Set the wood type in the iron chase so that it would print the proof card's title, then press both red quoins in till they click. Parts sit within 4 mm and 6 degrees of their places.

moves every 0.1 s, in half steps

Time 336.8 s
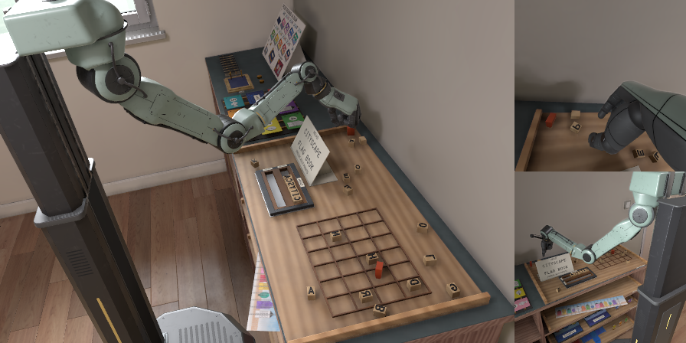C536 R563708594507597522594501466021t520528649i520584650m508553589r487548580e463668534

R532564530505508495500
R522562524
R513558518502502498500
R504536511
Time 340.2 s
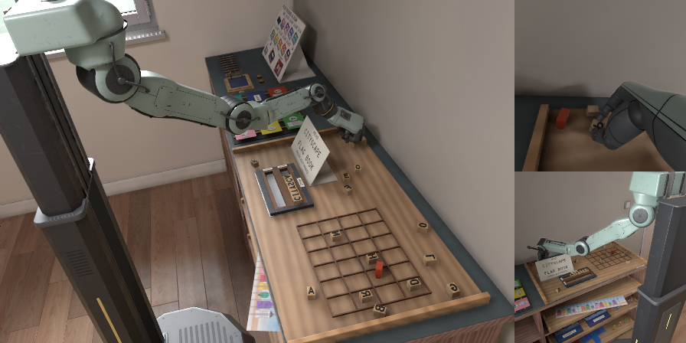C536 R569730602509597524593500463005t519539648i521573650m508553579r487550571e470658541

R498468500t502510498m500501497r500501497
R496444499500498500500
R492426499500494500500
R486418498500492500500t502511497m500500499r500501499
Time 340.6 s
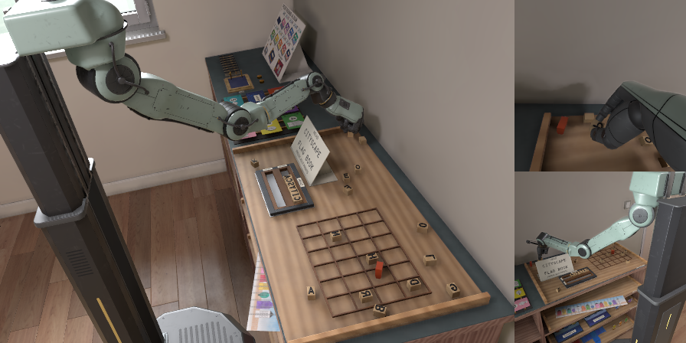C536 R568717602509597524594500466005t520538649i521572650m508554577r487551568e467662539

R480416497500488500500
R468420497500482500500
R460420495500476500500
R448426493500470502500
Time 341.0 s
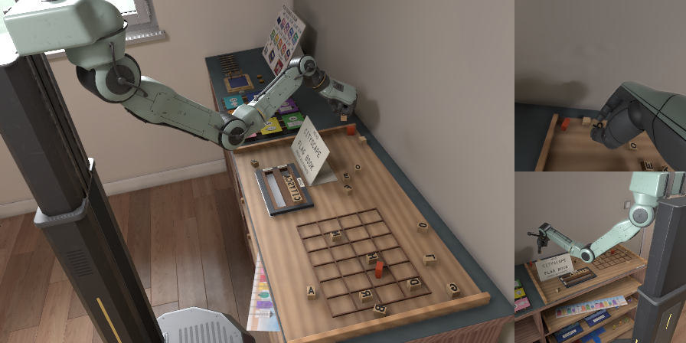C536 R560698601506596526598499480005t520539648i521573650m508554576r487551568e463668536

R439434492500464502500
R424448492500456502500
R410460491500448502500
R400478490500442502500
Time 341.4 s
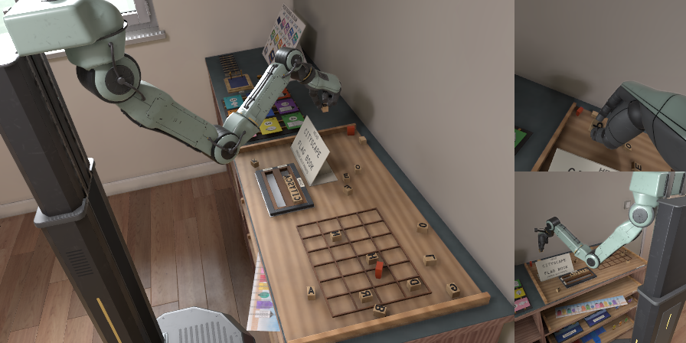C536 R542688599497597526599499515005t520539648i521573650m508554576r487551568e457675529

R396498491500438502500
R396520491500440502500
R402536492500442502500
R408554493500446502500
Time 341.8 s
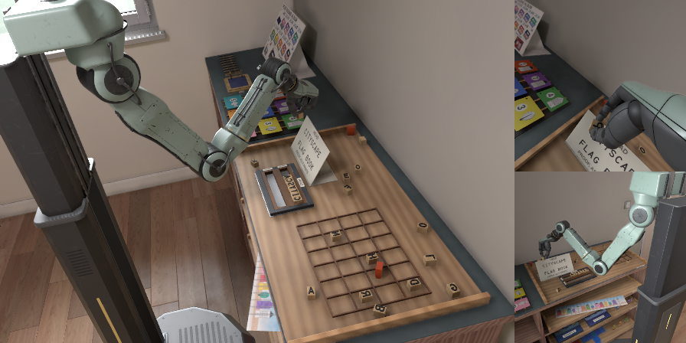C536 R519693597487597521582499557005t520539648i521573650m508554576r487551568e448684520

R416568492500452502500
R428580494500458502500
R440590496500464502500
R454600496502474502500
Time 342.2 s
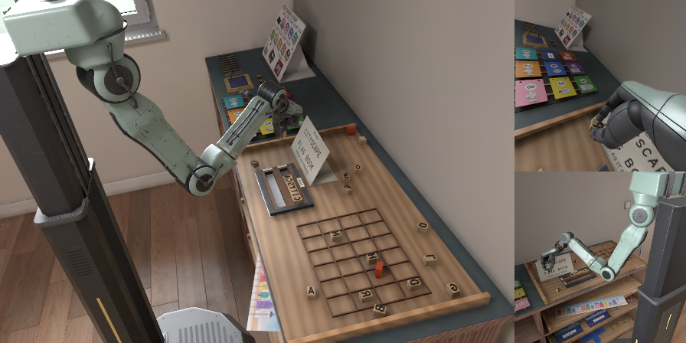C536 R504711596481597516562500578005t520539648i521573650m508554576r487551568e438690512

R466604496502482502500
R480590499500488502500
R490568498
R496544499
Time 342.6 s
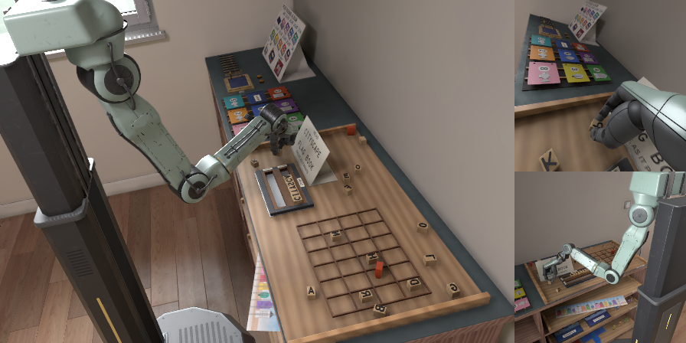C536 R499729595478597514556501583005t520539648i521573650m508554576r487551568e433692508

R500520500
hold
R500500500
R500500500
hold
Rt501510497i501490497
Rt501504499i501496499
R500502500t500499500i500501500
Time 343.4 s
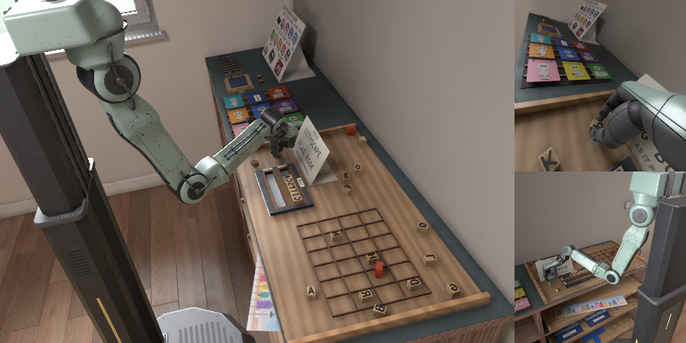C536 R500730595479597514556500583006t520538648i521573650m508554576r487551568e432693508

hold
R500502500500498500500t500499500
Ri500501500
Rt500498500i499502500
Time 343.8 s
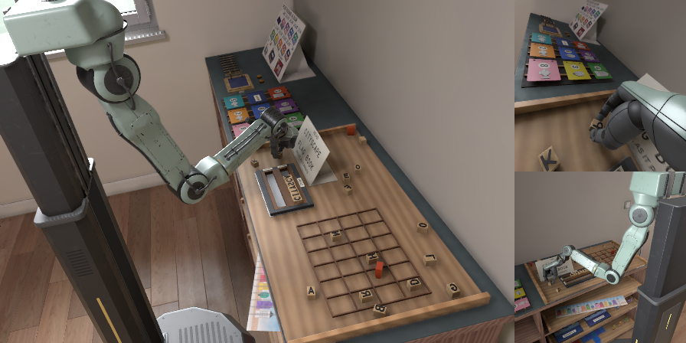C536 R500731595479597514556500583008t520537649i521574650m508554576r487551568e432692508

R500498500t500494500i499507500m500500502r500499502
R500496500t500491500i499509500r500498506
R500490500t500489500i499511500m500499508r500499506
R500484500t500489500i499510500m500499505r500499507
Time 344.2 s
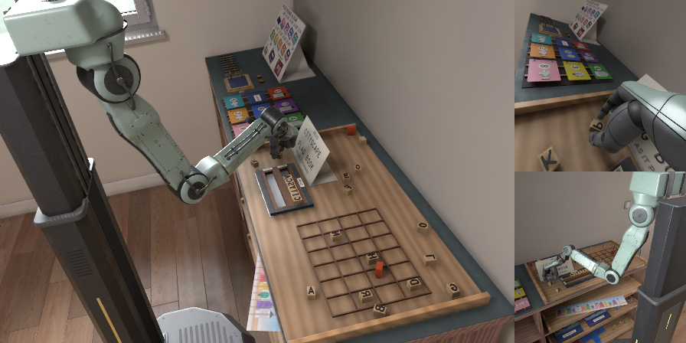C536 R500730595479597514556500583021t520528649i520584650m508553579r487550573e432692508

R500482500t500493500m500499509r500499506
R500482500m500500507r500499505
R500486500498514498500r500499503
R498492498497532495500
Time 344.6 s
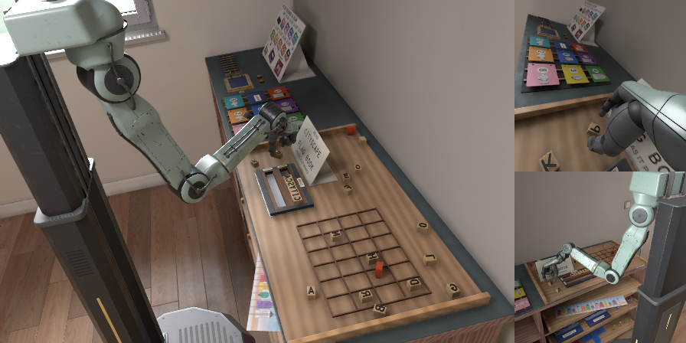C536 R500726595480597515559500581030t519522649i519590650m508552588r487549579e432693508

R494498497495548495500
R494500499493556495500
R496500501493560493500
R498500502491562494500
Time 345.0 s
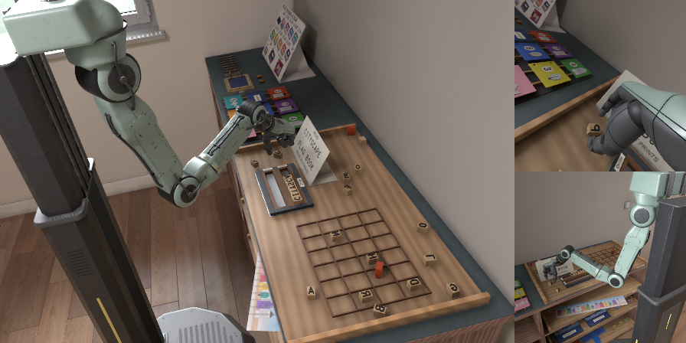C536 R499726595490598516586500550031t519521649i519590650m508553589r487548579e424694506

R498498502490562496500
R498500502488564496500
R497500504486568498500
R497500504486572500500
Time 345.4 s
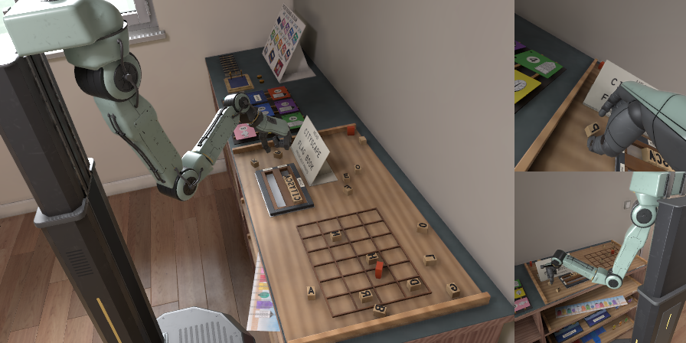C536 R499726595499599511600500503031t519521649i519590650m508553589r487548579e424693514

R497500504486576502500
R497500504487574504500
R499498504489560504500
R502498500491542505500
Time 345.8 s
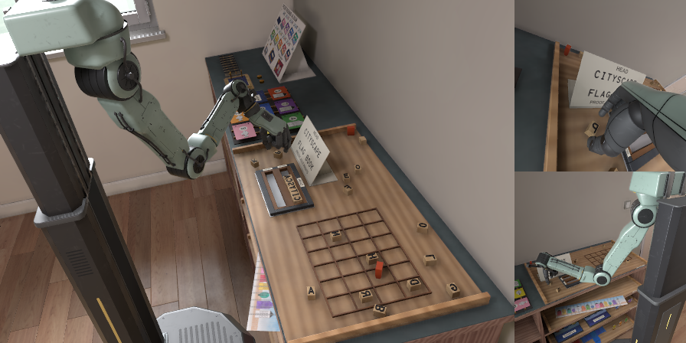C536 R499726595502600503587500451031t519521649i519590650m508553589r487548579e430686530

R500498500493520503500
hold
R498500500500500502500
hold
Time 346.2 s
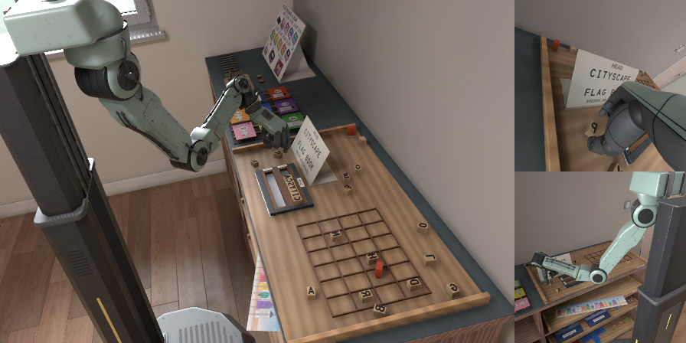C536 R499725595500600500583500444031t519521649i519590650m508553589r487548579e432684534

hold
R502514500500498500500t500503500i500496500
R502524500500496500500t500505500i500493500
R502524500500496500500t500505500
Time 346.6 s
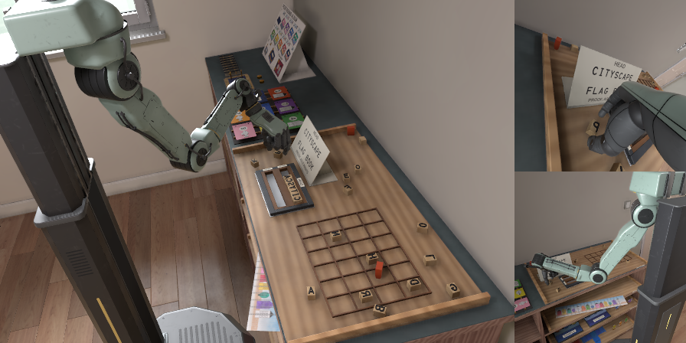C536 R499728595500600500583500445027t520524649i519587650m508553589r487548579e432684534

R500518500t500504500i501493500
Rt500504500i501493500
R500502500t500504500i501493500
Rt500504500i501493500
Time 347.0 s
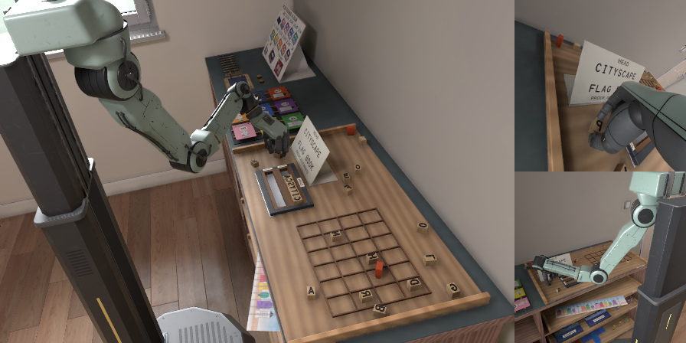C536 R499731595500600500584500446018t520529649i520579650m508553589r487548579e431684533

Rt500504500i501493500
Rt500504500i501494500
Rt500501500i500497499
Rt500506499i501494498m500500499r500500499
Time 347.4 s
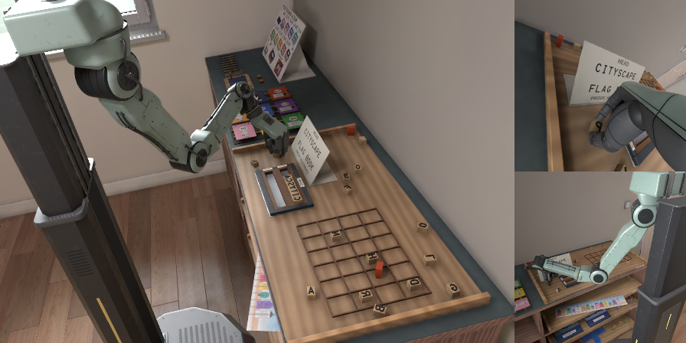C536 R499730595500600500584500446014t520530649i521574651m508553589r487548579e431684533

Rt500510497i501490496m500500496r500500496
Rt501512497i502489496
Rt501513497i502488497m500500496r500500496
Rm500500496r500500497
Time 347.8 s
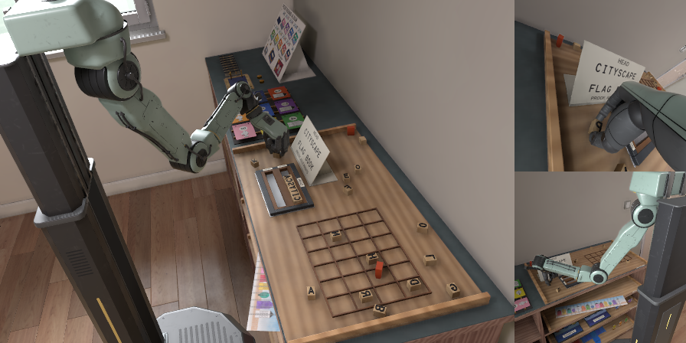C536 R499731595500600500584500446012t519531648i521573650m508553585r487548575e431684533

Rm500500496r500500497
R500498498m500500496r500501497
R501486496500498500500m500500496r500501497
R502472490500494500500
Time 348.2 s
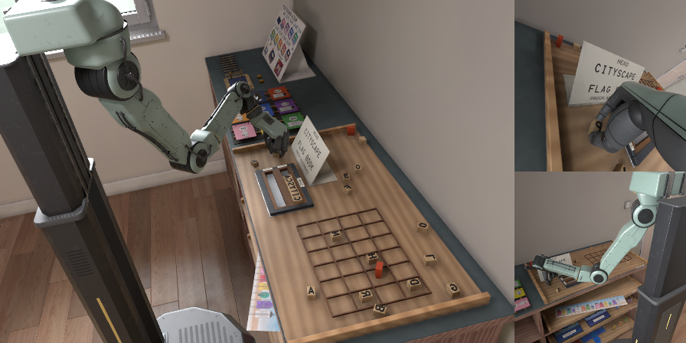C536 R499729595500600500584500446012t519531648i522573651m508553580r487549572e431685533

R505464468500480500500m500500497r500501497
R509460447500466500500t502512497m500501497
R511464431500456500500
R513476419500448500500r500501498
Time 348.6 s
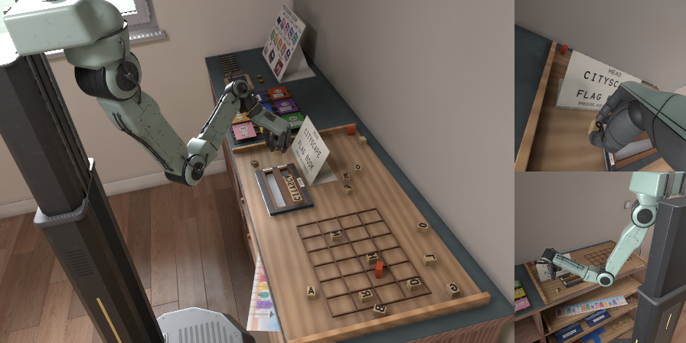C536 R501721585500600500594500467013t520532648i522573651m509554576r487550569e428690521

R515490411500444500500
R515500409500442500500
R513508421500450498500
R510518441500464498500
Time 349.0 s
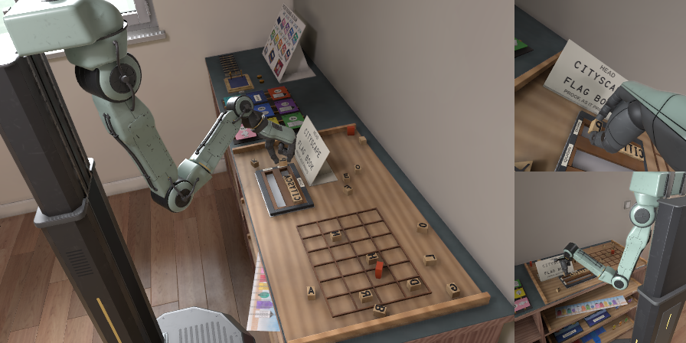C536 R504720566500600500600500509013t520532648i522573651m509554576r487551567e420696501

R506518464500478498500
R502510486498490500500
R500504498498498500500
R500500502
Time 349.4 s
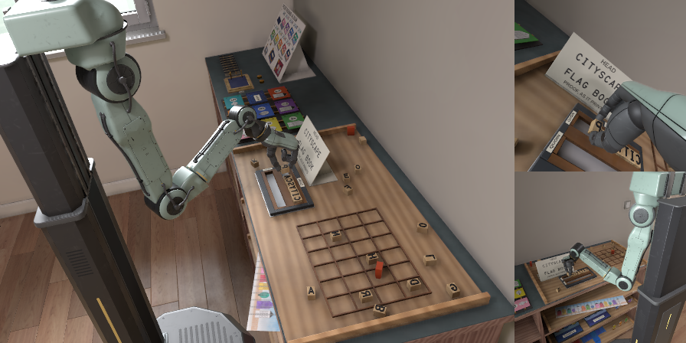C536 R505723561500600500598500519013t520532648i522573651m509554576r487551567e417696497

hold
R502504498500504500500
R504516499500510500500
R504522499500512500500
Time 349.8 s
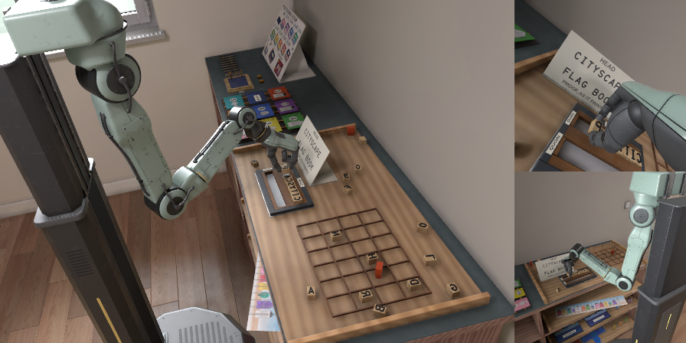C536 R505725561500600500599500515013t520532648i522573651m509554576r487551567e417696497

R502520500
R500516498
R501510494
R503506494
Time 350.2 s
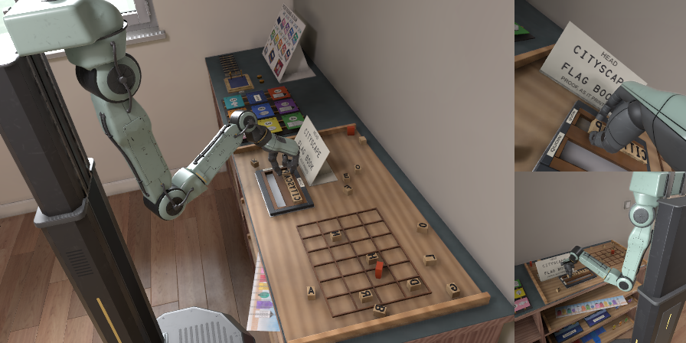C536 R506728561500600500599500513013t520532648i522573651m509554576r487551567e416696497

R501504496
hold
R500502498
hold
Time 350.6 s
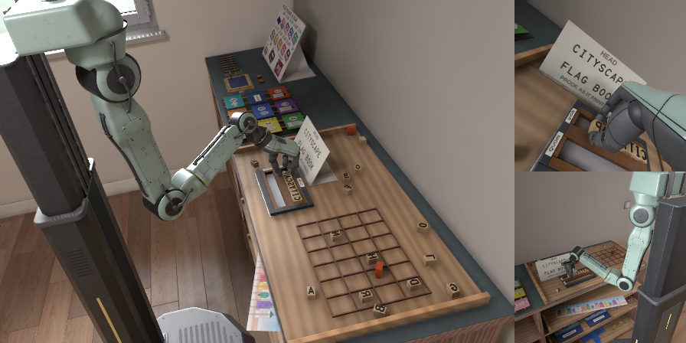C536 R506728560500600500599500513013t520531648i522573651m509554576r487551567e416696496

Rt503512498r500501500
hold
Rt501506499i500494498
R500504500t499500500i500501500r500499500
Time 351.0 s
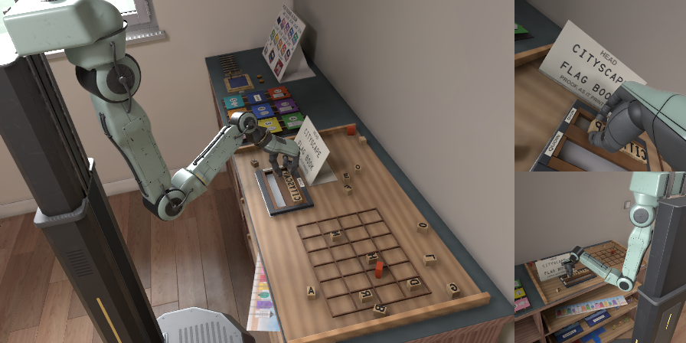C536 R506728560500600500599500513013t521531649i522573651m509554576r487552567e416696496

hold
Rt499500499
Rt500500499i500502500
Rt500499499
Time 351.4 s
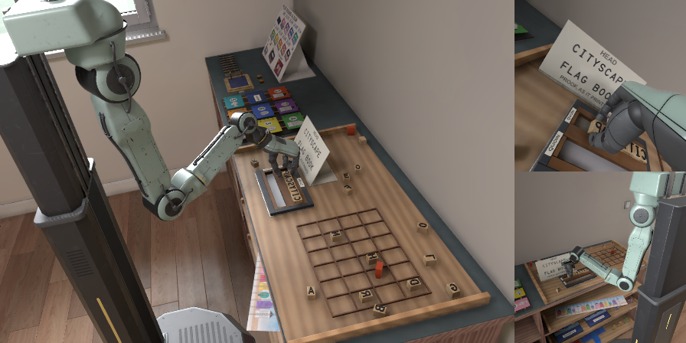C536 R506729560500600500599500513016t519529648i522573650m509554576r487551567e416697496

Rt500496500i499507500m500500501r500500501
R500502500t500494500i498513500m500501504r500498506
R500496500i497515500m500500506r500499508
R500488500t500499501i497513500m499500507r500500508
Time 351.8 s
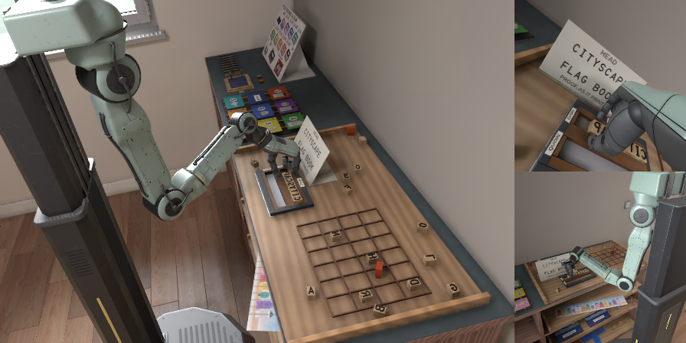C536 R506728560500600500599500513026t519524648i520584650m509554580r487549572e416697496

R502472500t500502501i499503500m499500507r500499506
R504454501500502500500t500503500i500497500m500499506r500499504
R513436504500510500500t500503500i501495500m500500503r500499503
R531418507502522500500t500503500m500500502
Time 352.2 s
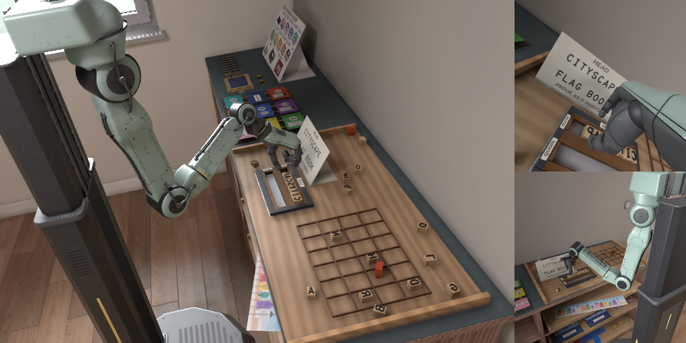C536 R507719560501600500600499509025t519526649i519586650m508553587r487548579e419696499

R551414512504534501500m500500502
R568424515502546500500
R581438515502554500500
R591452515502558500500m500499501
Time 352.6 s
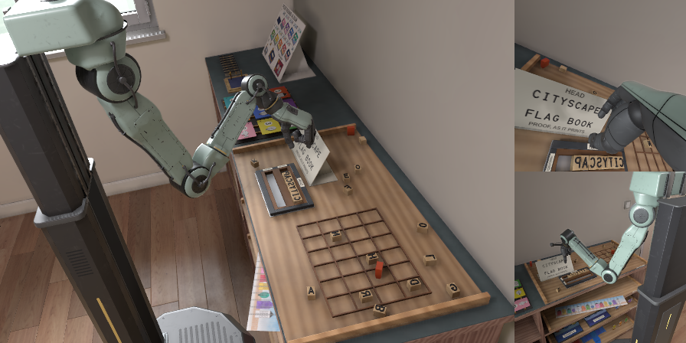C536 R521702563501600503597500476022t519528649i520585650m508553589r487548579e436690515

R595466512502556500500
R594480507500554498500
R587492502500552498500
R578502497500546500500
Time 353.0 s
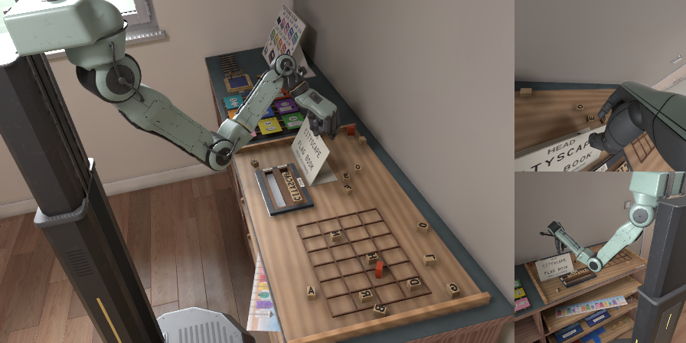C536 R542697565502600504579501438021t519528649i520585650m508552589r487548579e455677528

R571510489498544500500
R562522482498544500500
R548536469498544500500
R537550460498544502500
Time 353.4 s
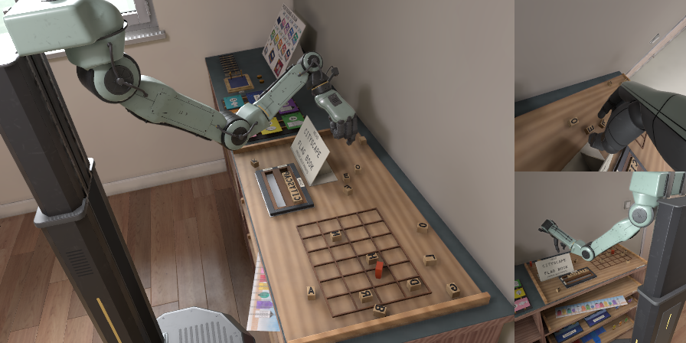C536 R555702561502600501553500415021t519528649i520585650m508552589r487548579e467666534

R518564454498544502500
R496576449500544502500
R486576459500532502500
R490562476500518500500
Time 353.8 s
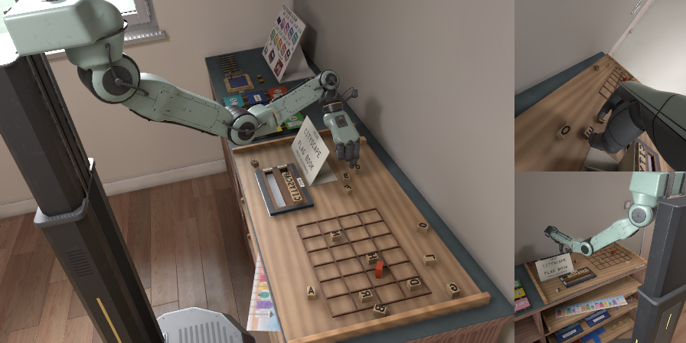C536 R556718551500600500525500403021t519528649i520585650m508552589r487548579e473662532

R493538491
hold
R500502500500500500500
hold
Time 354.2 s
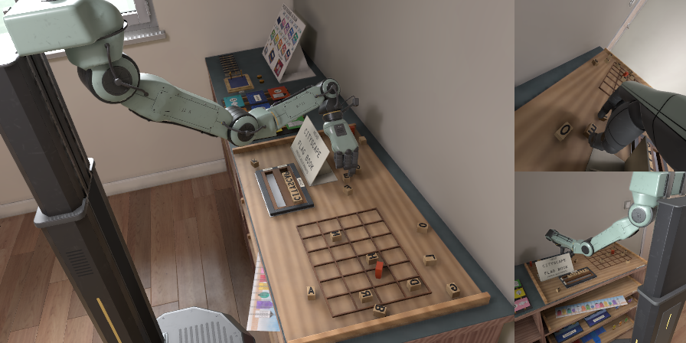C536 R556723549500600500522500402021t519528649i520585650m508552589r487548579e473662532

hold
R500508500500498500500
R502520500500496500500
R502528500
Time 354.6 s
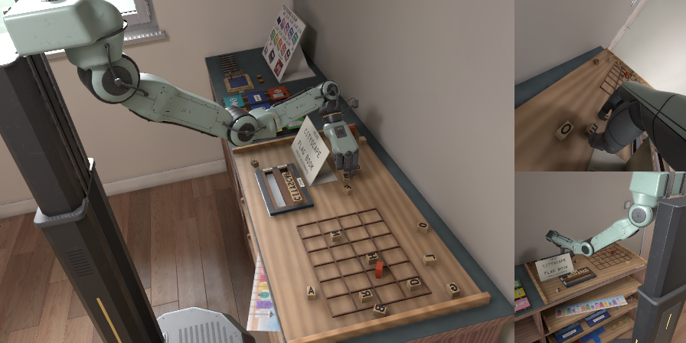C536 R556725549500600500523500403021t519528649i520585650m508552589r487548579e473662531

R500528500
R500522500
R500514500
hold
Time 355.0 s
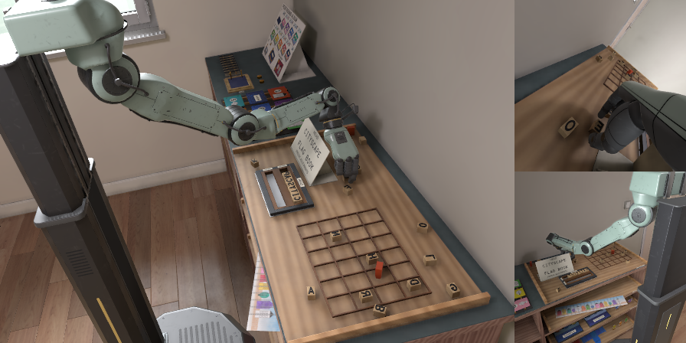C536 R556730549500600500523500403021t519528649i520585650m508552589r487548579e473662532

hold
Rt500501500
Rt500505500i500496500
Rt500506500i500495500
Rt500506500
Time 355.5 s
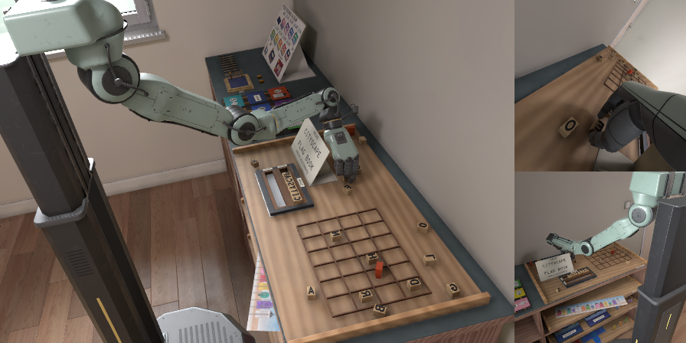C536 R556730549500600500523500403016t520532649i520582650m508552589r487548579e473662532

Rt500505500i500495500
Rt500505500i501495500
Rt500501500i500499500
Rt500505498i500495498m500500499r500500499
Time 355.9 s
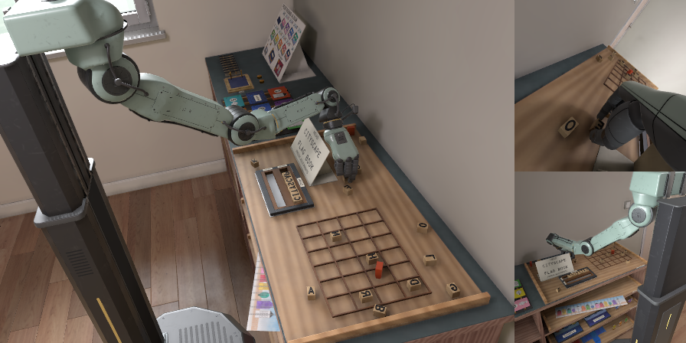C536 R556730549500600500523500403012t520535649i521580651m508552589r487548579e473662532

Rt501509497i501491497m500500496r500500496
Rt501512496i502489497
Rt501511497m500500496r500500496
Rm500500496r500500497
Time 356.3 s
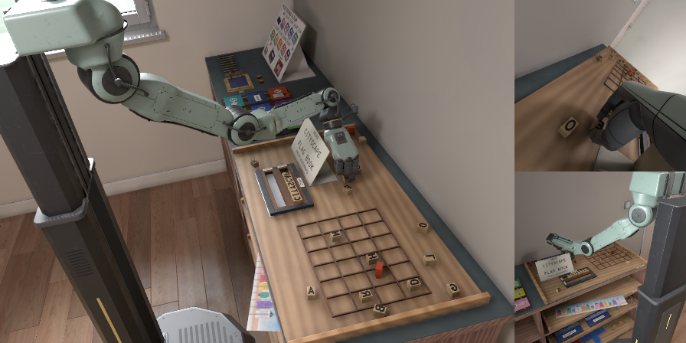C536 R556730549500600500523500403010t519536648i521578650m508552585r487549575e473662532

Rm500500496r500500497
Rm500500496r500500497
Rm500500496r500501497
hold
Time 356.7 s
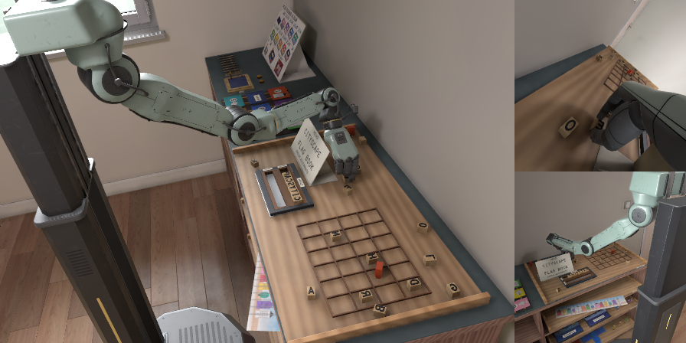C536 R556730549500600500523500403010t519536648i521578650m508552580r487549572e473662532

R500490500t502510498m500500496r500501497
R500474500500498500500
R503446505500496500500
R508418511500494500500m500502499r500502498
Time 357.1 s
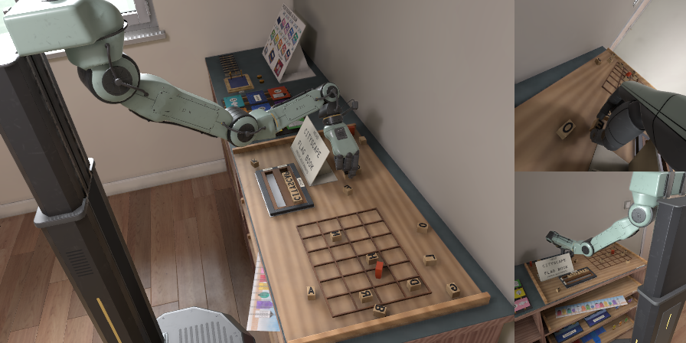C536 R556724550500600500525500403010t520536648i521578650m508552577r487550569e472663531

R515404521500488500500
R519404530500482502500
R524410540500474502500
R526416551500466500500
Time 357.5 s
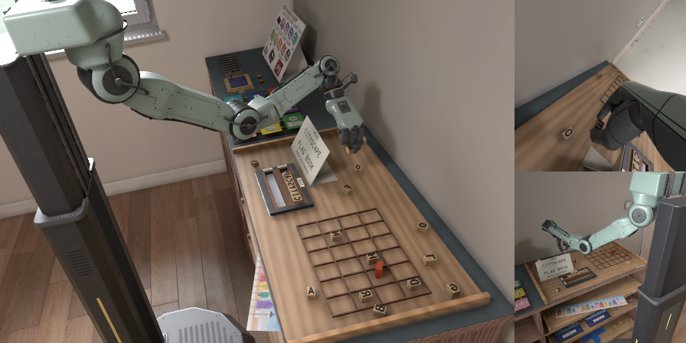C536 R560703556500600500538501408011t520536648i521578650m508554576r487552567e475658535

R523426557498454500500
R514436561498446500500
R494452558500440498500
R476468547502438498500
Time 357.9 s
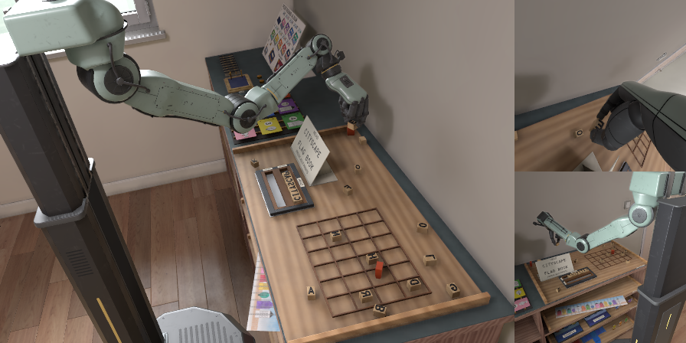C536 R563689569500600499571500430011t520536648i521578650m508554576r487552567e473657538

R456488533502440500500
R440500520500444500500
R427512510500448500500
R414522504502448500500
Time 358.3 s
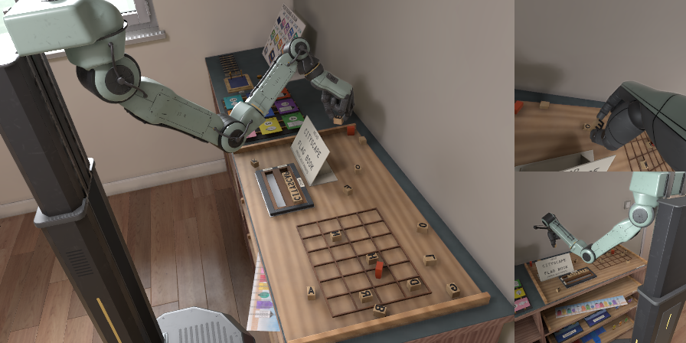C536 R551688575500600499594499467011t520536648i521578650m508554576r487552567e461671533

R406532495502450500500
R403538488500458502500
R405542484500464502500
R410546483500466502500
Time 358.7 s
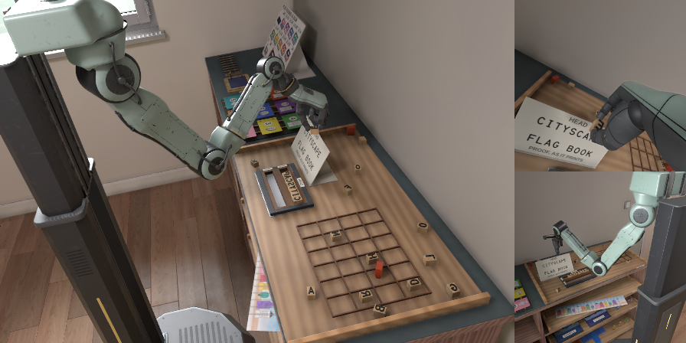C536 R530695573501600500600499500011t520536648i521578650m508554576r487552567e445685521

R412554479500470502500
R418560478500474502500
R424566479502476502500
R434574483502480502500t503510497i501490498
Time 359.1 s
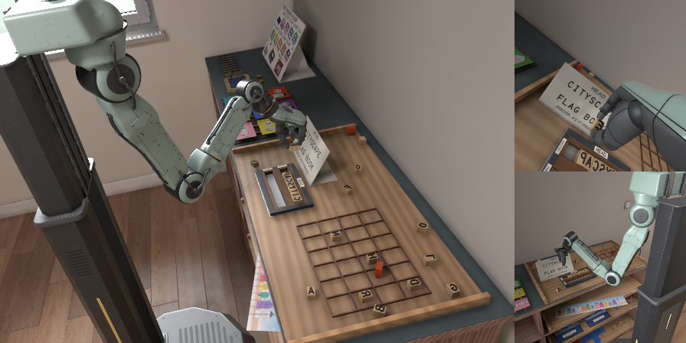C536 R511708569501600500598499522011t520536648i521578650m508554576r487552567e427694507

R451578488500486502500
R473568493500492502500
R488548496
R496522497
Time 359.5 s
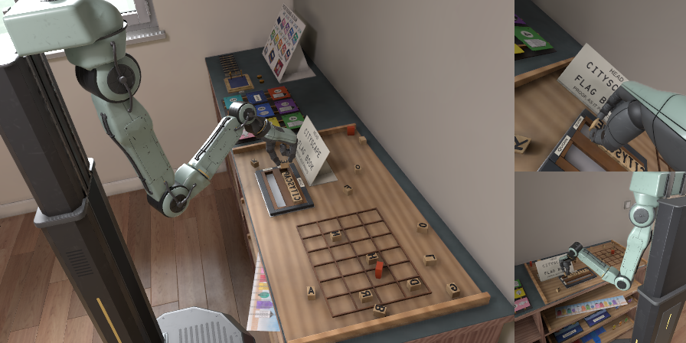C536 R504722567500600500596500529011t521536648i521579650m508554576r487552567e418696499

hold
R500500500
R500500500
R500504498500496500500
R499514496500490500500
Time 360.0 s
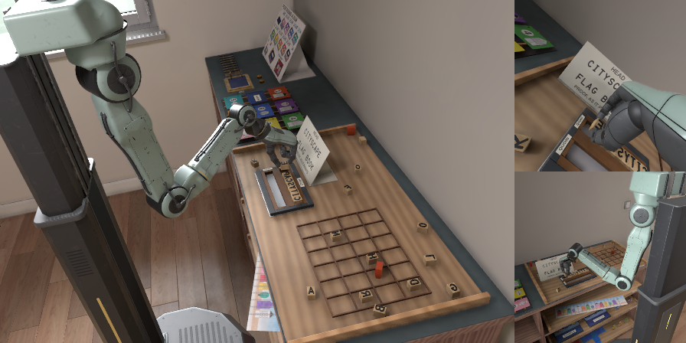C536 R504723567500600500595500530011t521536648i521579650m508554576r487552567e418696498

R497522495500490500500
R498522498
R500516498t500510498
R501512496
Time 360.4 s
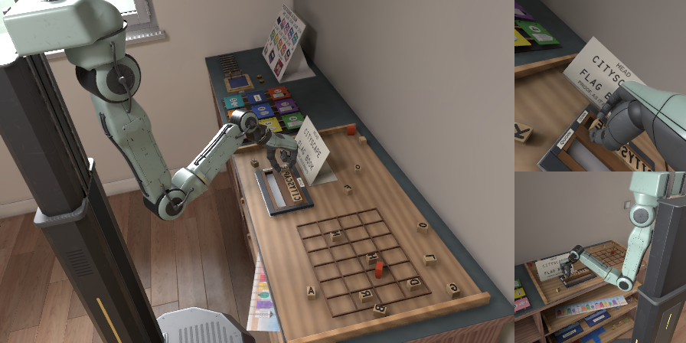C536 R503728566500600500594500534011t521536648i521579650m508554576r487552567e416696496

R501508496
R501502496
R501500496
hold
